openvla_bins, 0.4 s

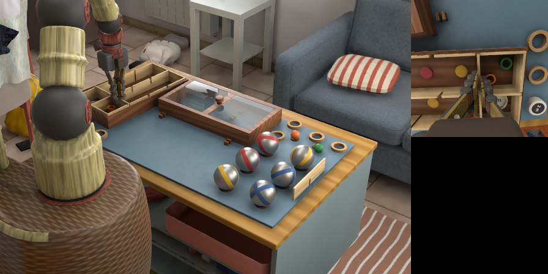R -299 -131 2022, 1 84 54, -69 40 -60, 3. Base. Camera 1045, 0 -84 -54

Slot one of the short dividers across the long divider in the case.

128 130 129 128 128 128 0 128 128 128
